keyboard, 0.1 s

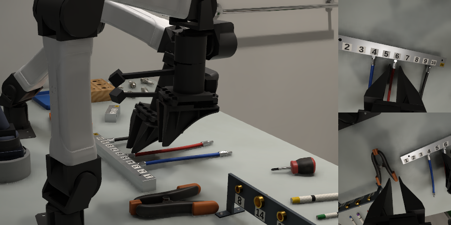R -3 358 983, -2 100 -1, -30 0 95, 21. L -71 439 1153, -29 96 -3, -49 -12 86, 22. Camera 1278, 1 30 95, 100 -2 0

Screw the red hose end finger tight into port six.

L> d1 r3
